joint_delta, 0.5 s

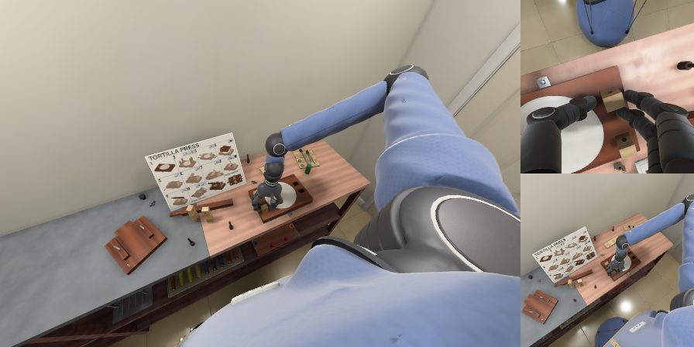R joints 90 60 -121 129 -59 -16 89, 497 -292 939, -1 13 -99, 43 90 11, 39, tips 0 -30 174, 15 37 179, -15 27 176. Torso joints 891. Base. Head -30 49. Camera 123 -47 1704, 57 -32 -75, -50 -87 0

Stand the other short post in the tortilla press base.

R510505506509488508508510t500492503i500497500m500506502 B500500500
